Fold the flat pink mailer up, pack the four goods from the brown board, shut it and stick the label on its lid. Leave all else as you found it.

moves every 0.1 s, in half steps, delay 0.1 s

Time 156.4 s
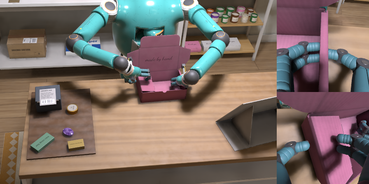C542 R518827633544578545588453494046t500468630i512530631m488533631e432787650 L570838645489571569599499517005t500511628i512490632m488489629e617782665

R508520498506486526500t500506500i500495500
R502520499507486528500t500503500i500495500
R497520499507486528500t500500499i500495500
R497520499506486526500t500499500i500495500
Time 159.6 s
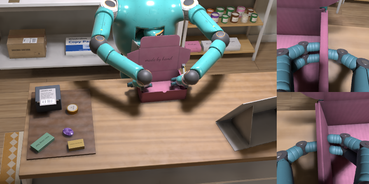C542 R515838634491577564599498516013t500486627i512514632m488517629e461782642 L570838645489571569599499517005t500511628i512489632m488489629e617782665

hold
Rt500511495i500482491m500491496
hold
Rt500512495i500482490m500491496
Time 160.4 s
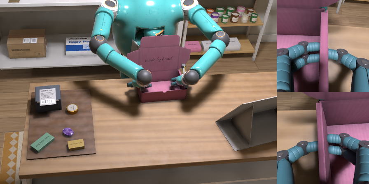C542 R514838634491577564599498516010t500488627i512514632m488516629e461782643 L570838645489571569599499517005t500511628i512489632m488489629e617782665

R502504499504496505500t500509496i500483490m500493497
R502506499509496505500t500507497i500484491m500495498
R502510499511498504500i500485491e521506501
R500512500512500501500t500506497m500496498e521504499
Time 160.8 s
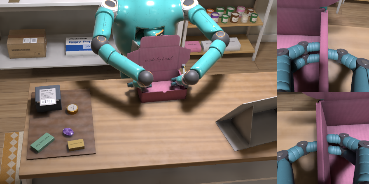C542 R514838634488574566598500518010t500487627i512513632m488515629e465783642 L570838645489571569599499517005t500511628i512489632m488489629e617782665

R500516500512500501500i500486492m500497499e521508499
R500518500514498502500e524516500
R500522500517500503500i500488494m500497498
R500526500520500504500t500506497i500489494
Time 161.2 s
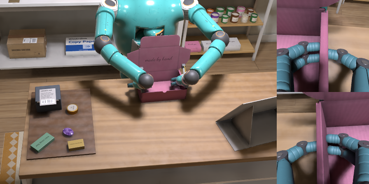C542 R514838634487571570598500519009t500487627i512511632m488514629e468782642 L570838645489571569599498517005t500511628i512489632m488489629e617782665

hold
R500528500518500505500
R500528500520500504500
R500528500
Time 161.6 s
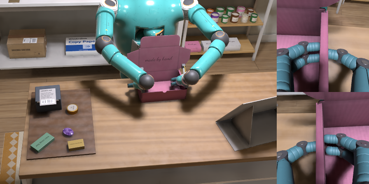C542 R514838634486570570598500519006t500487627i512508631m488512627e469782642 L570838645489571569599498517005t500511628i512489632m488489629e617782665

hold
Rt500506498
Ri500493496
hold
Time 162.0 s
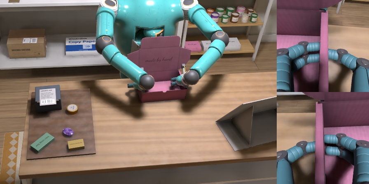C542 R514838634486570570598500520007t500487627i512508631m488512627e469783642 L570838645489571569599498517005t500511628i512489632m488489629e617782665

hold
R499528498521502503500e532526502
Re537524502
R499530498522502505500
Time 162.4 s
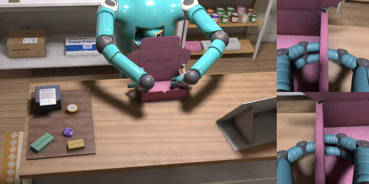C542 R514838634486570570598500520007t500487627i512509631m488512627e470781642 L570838645489571569599498517005t500511628i512489632m488489629e617782665

R500532500525502506500e542534504
Re541534503
hold
hold
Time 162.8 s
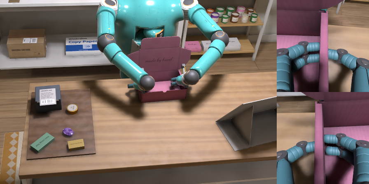C542 R514838634485569571598501520007t500486627i512508631m488512627e471780642 L570838645489571570599498517005t500511628i512489632m488489629e617782665

hold
R498532501524502504500
hold
R499534503526502503500e537542504
R501504493500500500500e499502498 L501504493500500500500
Re497504499
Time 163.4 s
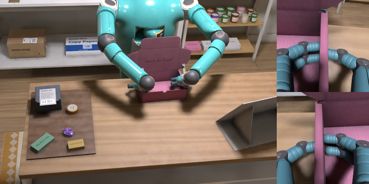C542 R515838634485570570598500520007t500486627i512508631m488512627e469778642 L570838645489572569598498517005t500511628i512489632m488489629e618782665

Rt500508497i500491495m500498500
Ri500490495m500497500
R502504504509500500500
Ri500489495
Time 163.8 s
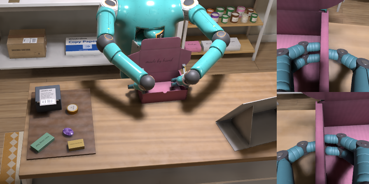C542 R515838633485570570598501520005t500488628i512509631m488511627e471779642 L570838644489572568598498518005t500511628i512490631m488489629e617781665

R502504504
L499502503
R502502504
hold
L500502500
R501504502
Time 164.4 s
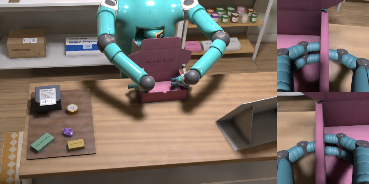C542 R515838633485569571598501520005t500487628i512509632m488510627e471779642 L570837644489572569598498518005t500511628i512490631m488489629e617781665

hold
B501498501
B502493503
B504487505
B506480508
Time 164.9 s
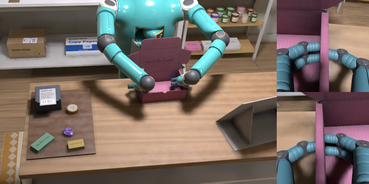C542 R513838632485569571598501521005t500487628i512509632m488510628e470779641 L569837644488572569598499518005t500511628i512490631m488489629e615781665

B509473511
B510469513
B511467514
B511466514
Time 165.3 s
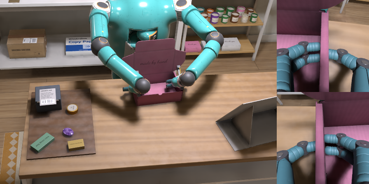C542 R505838626482569570597501524005t500487628i512509632m488510628e462779633 L561838640486572568598498522005t500511628i512490631m488489629e607781662

B510467513
B509470512
B508474511
B507480509
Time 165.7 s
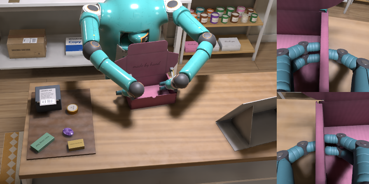C542 R497838619480569569596501528005t500487628i512509632m488510628e454779625 L552838635483572568597498525005t500511628i512490631m488489629e597781660

B505486506
B502493503
hold
Rt500508496i500489493
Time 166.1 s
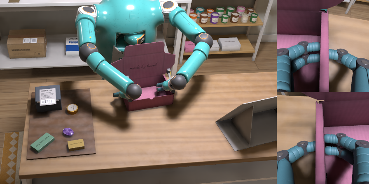C542 R495838617479569569596501529005t500487628i512509632m488510628e451779623 L550838634483572567596498527005t500511628i512490631m488489629e595781659

B501499500
B501497501
B501495502
B501495502
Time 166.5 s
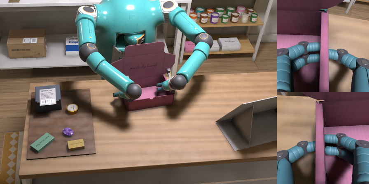C542 R495838617479569569596501529005t500487628i512509632m488510628e451779622 L549838634482572567596498527005t500511628i512490631m488489629e594781659

B502494502
B502494503
B503493503
B503493503
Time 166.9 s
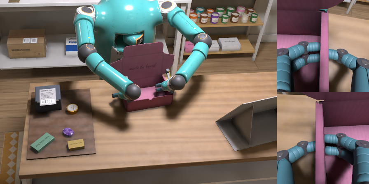C542 R494838615478569569595501530005t500487628i512509632m488510628e449779620 L548838633482572567596498528005t500511628i512490631m488489629e592781658

B502492503
B502491504
B503490504
B503490504
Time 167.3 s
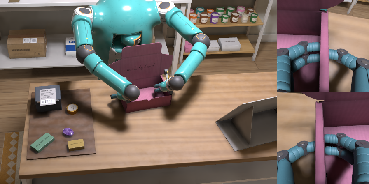C542 R492838613477569568595501531005t500487628i512509632m488510628e447779618 L545838631481572567596498529005t500511628i512490631m488489629e590781657

B503490504
Rm500500501 B503490504
B503490504
B503490504
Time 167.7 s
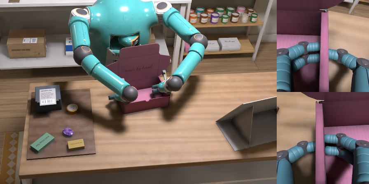C542 R489838611476569568595501532005t500488628i512509632m488511628e445779615 L543838630480572567595498530005t500511628i512490631m488489629e587781656

B504490504
B504490504
B503490505
B503490505
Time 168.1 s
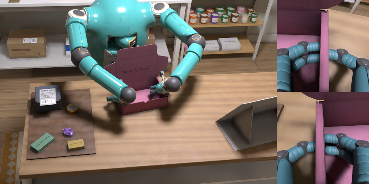C542 R487838609476569568594501533005t500488628i512509632m488511629e442779612 L540838628479572567595498531005t500511628i512490631m488489629e584781655

B503490504
Rm500499499 B503490503
B503491503
B502492504
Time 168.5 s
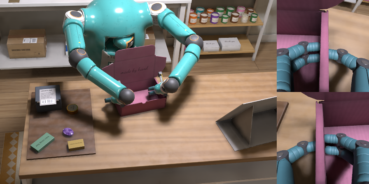C542 R484838606475569567594501534005t500488628i512509632m488511628e440779609 L538838626479572566595498532005t500511628i512490631m488489629e581781654

B502492504
B502493503
B502494502
B502494502
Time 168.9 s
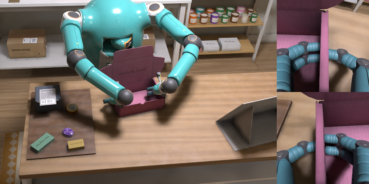C542 R483838605474569567594501535005t500488628i512509632m488510628e438779607 L536838625478572566594498533005t500511628i512490631m488489629e579781653

B502495502
B501496502
B501497502
hold
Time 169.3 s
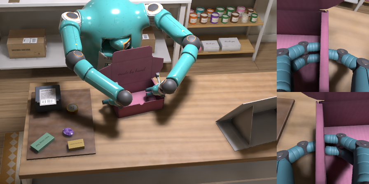C542 R482838604474569567593501536005t500488628i512509632m488510628e437779606 L535838624478572566594498534005t500511628i512490631m488489629e578781653

B501499500
hold
hold
hold
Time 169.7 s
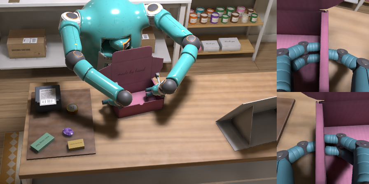C542 R482838603474569567593501536005t500488628i512509632m488510628e437779606 L535838624478572566594498534005t500511628i512490631m488489629e578781652

R500500500500500500500 L500500500500500500500
hold
hold
hold
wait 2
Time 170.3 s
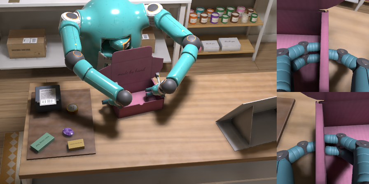C542 R482838603474570567593501536005t500488628i512509632m488511628e437779606 L535838624478572566594498534005t500511628i512490631m488489629e578781652

hold
hold
hold
hold
R500500500500500500500 L500500500500500500500i500507496m500504497
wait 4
Rt500507497 Lt500493496
R500504500t500503499i500494497 L500504500t500496498i500504498m500502499
R500506500t500499500i500500501m500501500 L500506500t500501500i500500501m500499500
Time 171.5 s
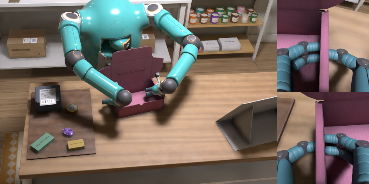C542 R482838603474570567594501535005t500487628i512509632m488511628e437779606 L535838624478572565594498534005t500511628i512489631m488489629e578781652

R500504500t500498500i500502500m500502500 L500504500t500502500i500498500m500498500
R500500500t500497499i500503499m500503500 L500500500t500503500i500497500m500497500
Rt500497499i500504499m500504500 L500498500t500504500i500496499m500496500
R500498500t500491500i500513499m500509501 Lt500509500i500490499m500491500
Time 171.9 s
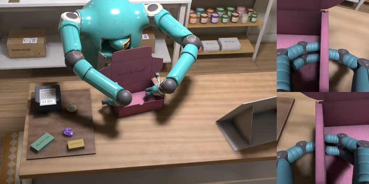C542 R482838603474570566593501536010t500485628i512511632m488513628e437779606 L535838624478573565594499534010t500514628i512487632m488487629e578781653

R500496500t500484502i500519499m500518502 L500498500t500516501i500483499m500483501
R499490498500500500500t500485501i500518499m500516502 L501490497500500500500t500516502i500484499
R502462490487500495500t500490501 L503464492490500498500m500489501
R505430482474500488500i500505500 L507438486480498494500i500495500
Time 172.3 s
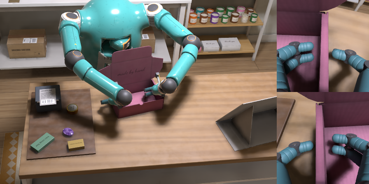C542 R482836603474571566593501536042t500470629i512529631m488528630e435776605 L535836624478573565594499534041t500530630i512471631m488472630e579779653

R504416476466500485500e459420502 L511422481474498492500
R498422472467500487500e457426507 L518424478472498491500
R491428462467500487500e458434509 L532424474466500490500t500500499
R486438460467500487500 L543428475464496486500
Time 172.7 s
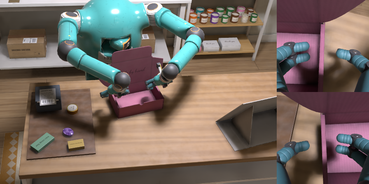C542 R482820597482587547593500536047t500467629i512532631m488531630e426761606 L538821619482586548594500535047t500533630i512469631m488469630e584767658

R490460474479500492500 L541430489475474490500
R497488493492500497500 L536442505491452495500e537460549
L535446512499442498500
L533446513502440499500
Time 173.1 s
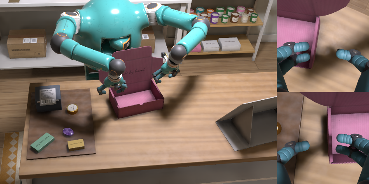C542 R480813592487593535593500536047t500467629i512532631m488531630e422756607 L545808617481593532586500551047t500533629i512469631m488469630e589760665

L529446515500440500500
L529444515499440498500
L530444517501440497500
L527446520500440500500
